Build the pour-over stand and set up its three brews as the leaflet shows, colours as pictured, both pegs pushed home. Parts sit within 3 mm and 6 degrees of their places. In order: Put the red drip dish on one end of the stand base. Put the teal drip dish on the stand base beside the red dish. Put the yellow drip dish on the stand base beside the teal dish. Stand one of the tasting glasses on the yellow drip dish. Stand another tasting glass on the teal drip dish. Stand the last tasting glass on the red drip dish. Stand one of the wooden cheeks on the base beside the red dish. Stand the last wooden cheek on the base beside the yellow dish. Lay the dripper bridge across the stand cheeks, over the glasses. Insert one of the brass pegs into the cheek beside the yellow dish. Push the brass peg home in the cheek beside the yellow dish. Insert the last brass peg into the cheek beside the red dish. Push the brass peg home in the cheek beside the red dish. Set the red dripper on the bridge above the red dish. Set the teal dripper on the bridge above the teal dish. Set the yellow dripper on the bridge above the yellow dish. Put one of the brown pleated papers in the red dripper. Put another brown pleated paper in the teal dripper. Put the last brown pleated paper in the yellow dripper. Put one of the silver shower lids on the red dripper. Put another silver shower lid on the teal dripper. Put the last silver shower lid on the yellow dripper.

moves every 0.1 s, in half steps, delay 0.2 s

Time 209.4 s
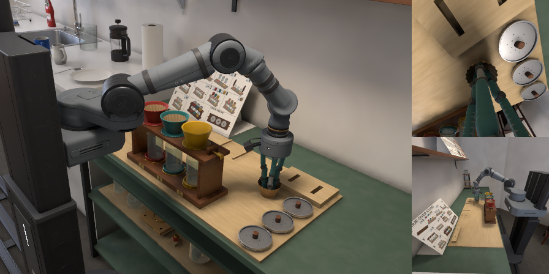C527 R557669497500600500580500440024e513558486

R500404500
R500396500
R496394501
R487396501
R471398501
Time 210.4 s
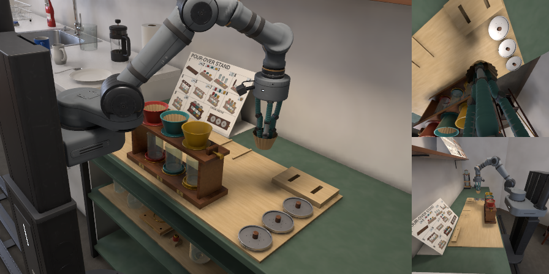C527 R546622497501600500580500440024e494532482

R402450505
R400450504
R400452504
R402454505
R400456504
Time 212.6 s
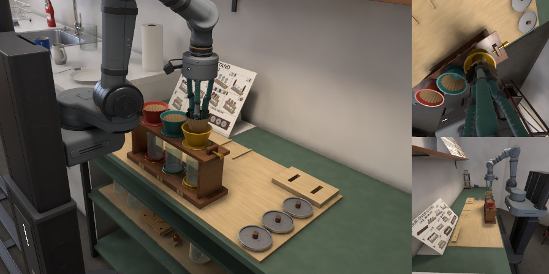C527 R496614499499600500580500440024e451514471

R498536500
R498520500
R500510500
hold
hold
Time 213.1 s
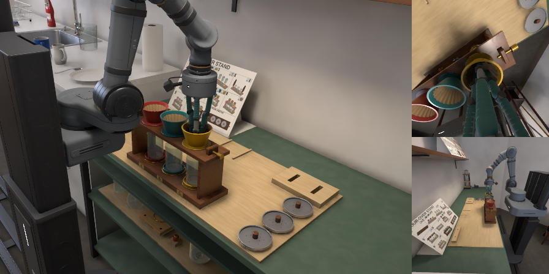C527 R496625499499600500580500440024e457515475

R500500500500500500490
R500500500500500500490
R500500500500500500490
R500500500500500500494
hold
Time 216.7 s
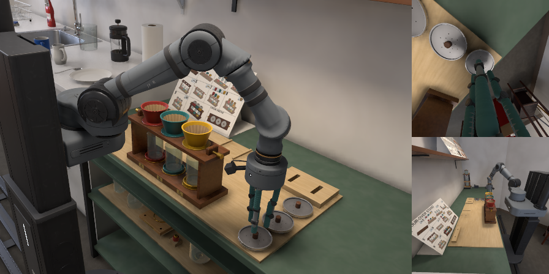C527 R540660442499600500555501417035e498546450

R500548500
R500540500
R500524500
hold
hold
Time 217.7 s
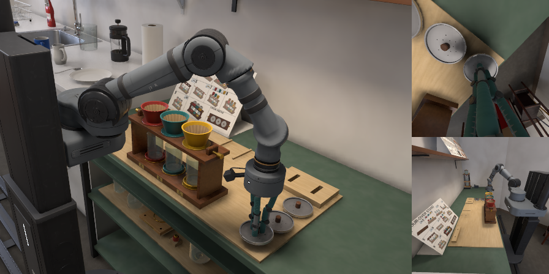C527 R540663442500600500555500416015e499547450

R502388500
R500386500
R500386500
R497388503e471474509
R493388511e470476511
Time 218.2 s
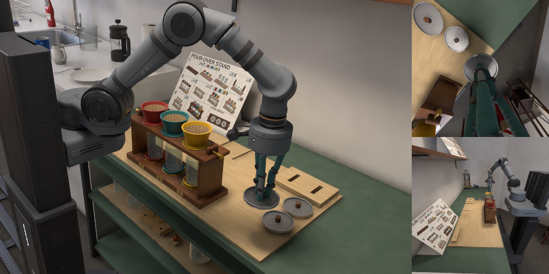C527 R540633442501600500555500416014e488532453

R479398528
R464412547
R447436565
R435458579
R428480585
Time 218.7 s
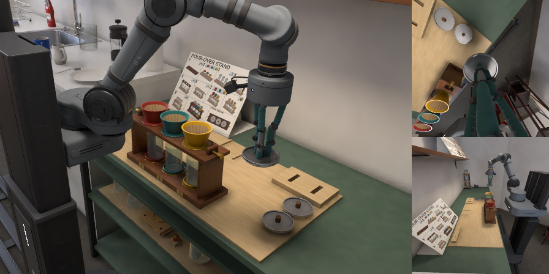C527 R536605448501600500555500416014e477524457

R427494589
R427500589
R426500591
R427500589
R427500589
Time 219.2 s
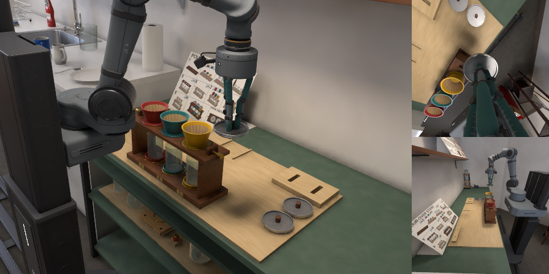C527 R517600469501600500555499416015e458516466

R427500589e458498502
R426500591e466500496
R427500589e480500491
R427500589e493500488
R425500589e504500491
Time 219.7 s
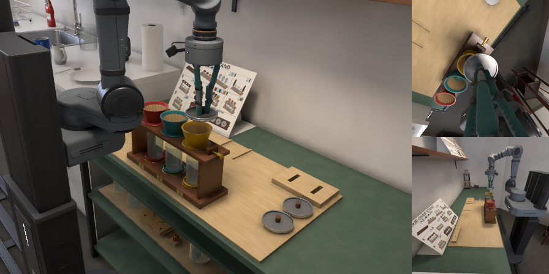C527 R497600493501600499555499416014e445514468

R424500591e512500501
R424500591e519498513
R424500593e522498526
R426500591
R425502587
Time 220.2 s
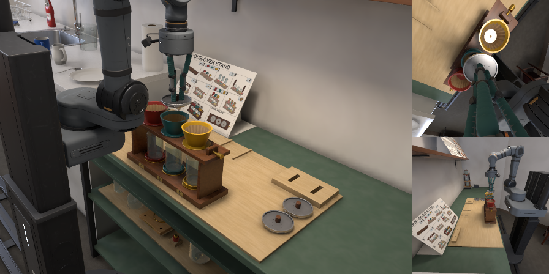C527 R479600513501600499555499416015e446514468

R439514574
R453526557
R474530531
R489526510
R498518500
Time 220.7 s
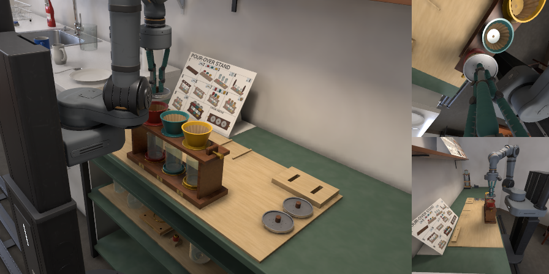C527 R460603535500600499555499416015e451514480

R500510500
R500506502
hold
R500502500
hold
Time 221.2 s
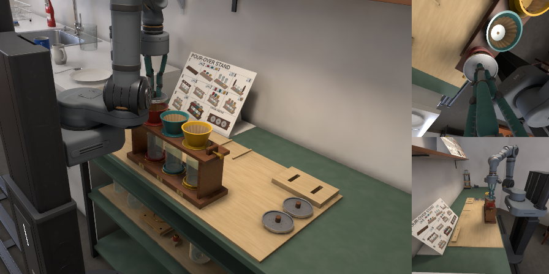C527 R459607537500600500555500416014e451514482

hold
hold
R502518499
R505534497
R505534497
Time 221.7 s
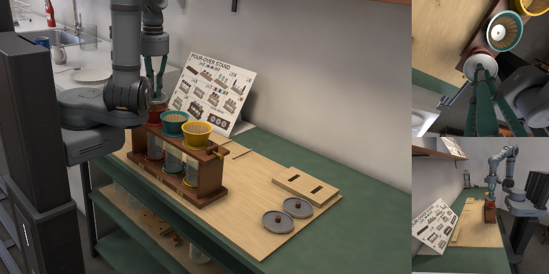C527 R459608537500600500555500416015e451514482

R502520499
R500510500
hold
hold
hold
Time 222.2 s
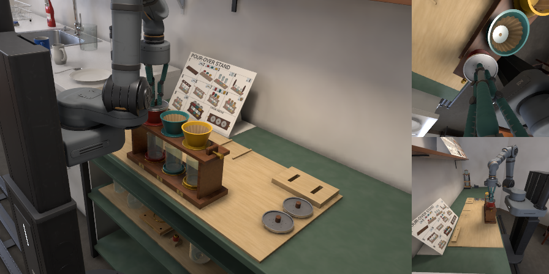C527 R460614536500600500555500416014e452515484

R500498500500500500513
hold
R500500500
hold
hold
hold
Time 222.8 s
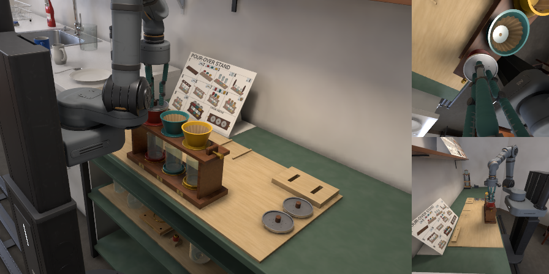C527 R460614536500600500555500416028e452515484

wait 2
R500468500
R503434497500500500507
R520420484
R541428469
R563462452
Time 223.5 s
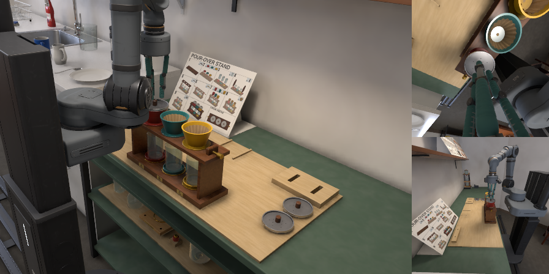C527 R460605536500600500555501416030e451514481

R577498438
R583520432
R582524434
R582526434
R584526434
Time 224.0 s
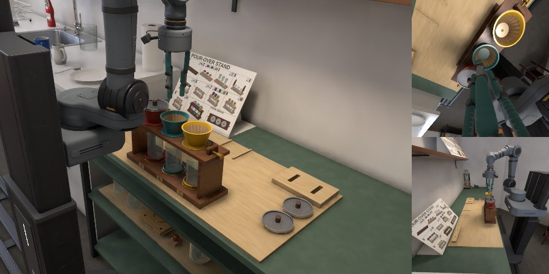C527 R477600524499600501555501416035e449514473

R584526434
R584524434
R583524432
R584526434
R584526434e553520492
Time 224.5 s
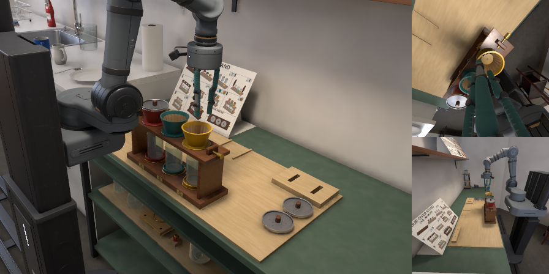C527 R501607505499600501555501416035e455515474

R584526434e557524487
R582526434
R582526434499500498500
R584526434
R584526434
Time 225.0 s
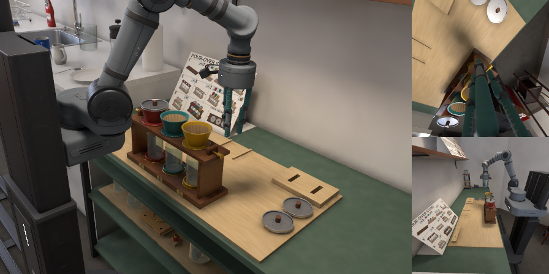C527 R521613489499600501555501416035e470520472

R584526434
R582528436
R581538439
R576552442
R563568452
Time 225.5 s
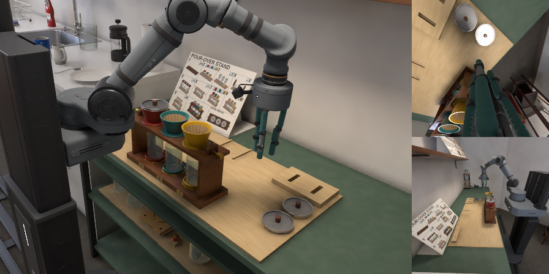C527 R545621471498600500554501416035e488530468

R551582461
R535594476e539562485
R520602486e530560487
R510594494
R504580499
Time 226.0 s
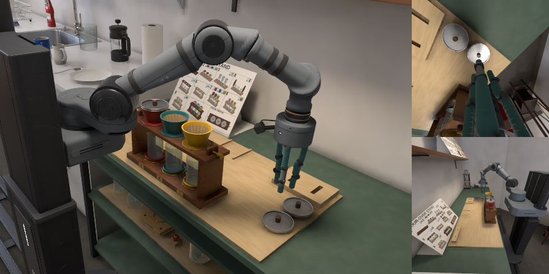C527 R559643461498600500555501416035e504546463

R501558502
R500536502
R500518500
R500512500
hold
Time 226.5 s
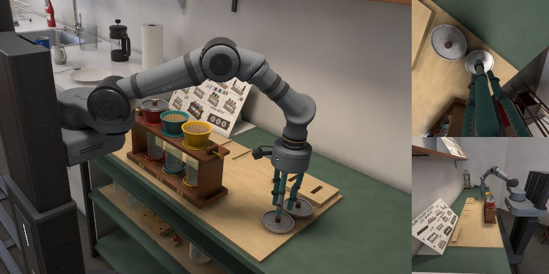C527 R559659460499600500555500416035e509556462

hold
R500500500
hold
hold
hold
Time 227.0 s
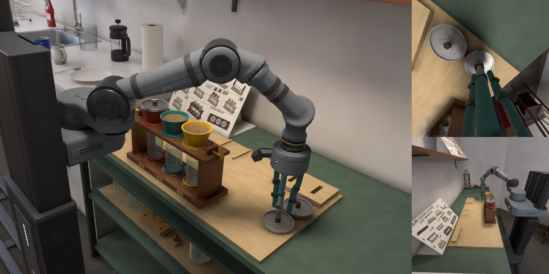C527 R559660460500600500555500416035e509557462

R498522501
R497542503502500500475
R498548501
R500538500
R500522500
hold
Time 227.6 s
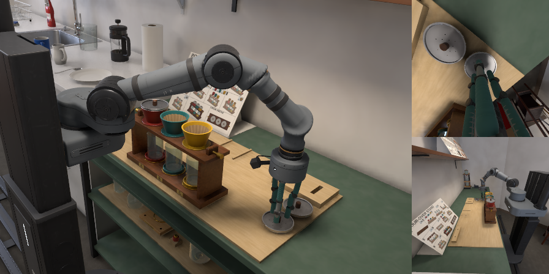C527 R559666460499600501555501416033e511561462

hold
hold
R500466500500500500494
R500432500500500500504
R500406500
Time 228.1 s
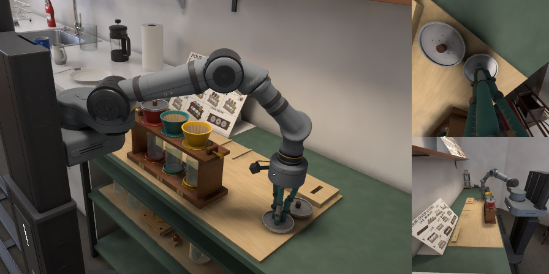C527 R559670460499600501555501416015e511562462

R500396500
R500392500e472450504
R498394500e474456504
R495392503e476458506
R490394508
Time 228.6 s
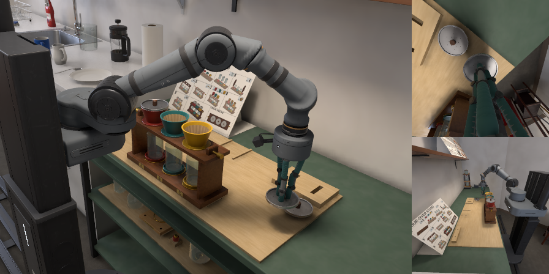C527 R559646460500600501555501416015e505549462

R477400519
R460410529
R443424542
R430440551
R420458557500500502500
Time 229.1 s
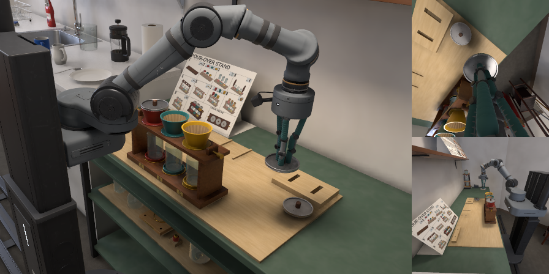C527 R554619464500600501555501416015e496535465

R415470562
R413476563
R414478564
R414478564
R413478563e435480505
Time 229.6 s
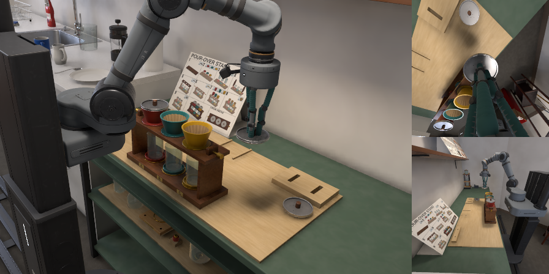C527 R533608479501600500555500416015e476522470

R413478563
R413478563
R414478565
R414478565
R412478565
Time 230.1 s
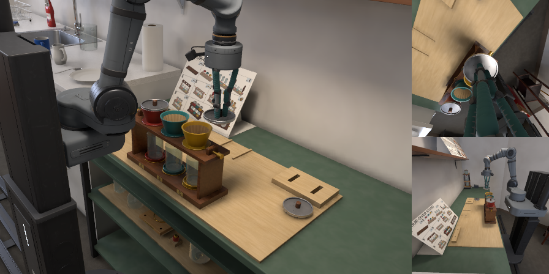C527 R510602495501600500555500416015e457516471

R412480565
R413484563
R417496560
R440526545
R465552526
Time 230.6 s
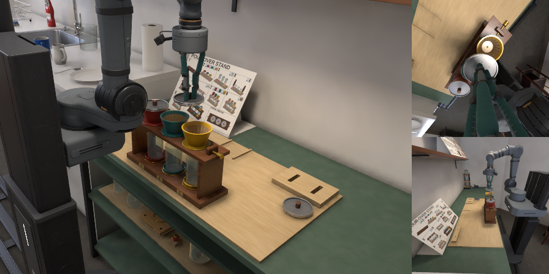C527 R487596511501600500554500416015e446514469

R485550511
R495534503
R498520500
R500512500
hold
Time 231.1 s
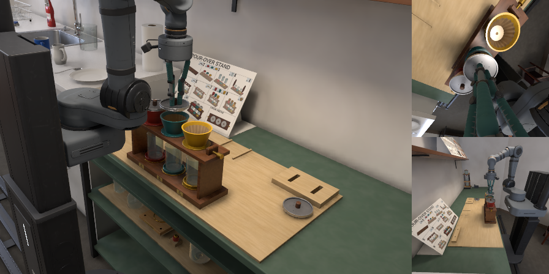C527 R478606517499600500555500416015e448514471

R500502500
hold
hold
hold
R502520500
R502536499
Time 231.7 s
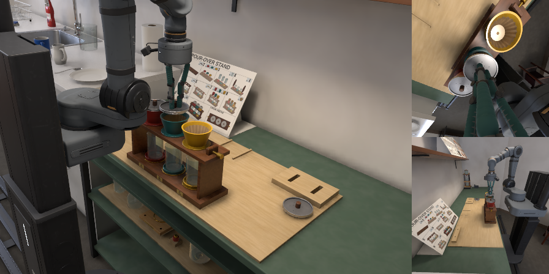C527 R477608517499600500554501416015e448514471

R502534499
R502522500
R500510500502500500500
hold
hold
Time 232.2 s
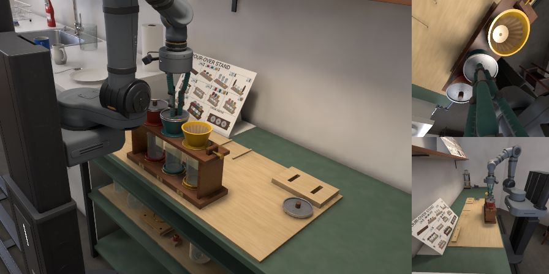C527 R478614517499600500554501416015e450514474

R500500500500500500513
hold
hold
hold
hold
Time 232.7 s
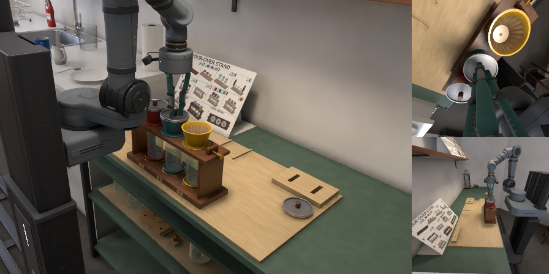C527 R478614517499600501555501416022e449514473

hold
R500464500
R505430497500500500507
R530426487
R560444475
R582484467498500501500
